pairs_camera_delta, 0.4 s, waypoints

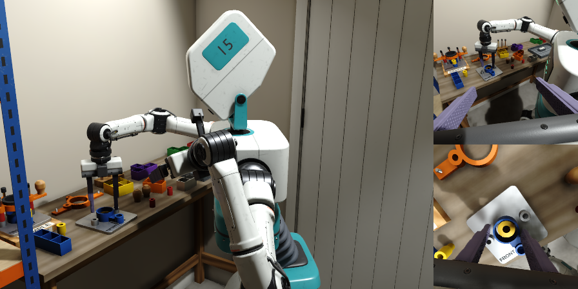R -379 210 1490, -1 96 27, 95 -8 29, 66. L -93 60 1096, -36 21 91, 86 -29 41, 128. Base. Camera 1515, 0 -96 -28

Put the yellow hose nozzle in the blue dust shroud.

R: position x=-22 y=-30 z=-32 rotation rx=+2.0 ry=-22.1 rz=-1.1 grip=-19 | L: position x=+0 y=+0 z=+0 | base forward=+0 left=+0 turn_left=+0.0
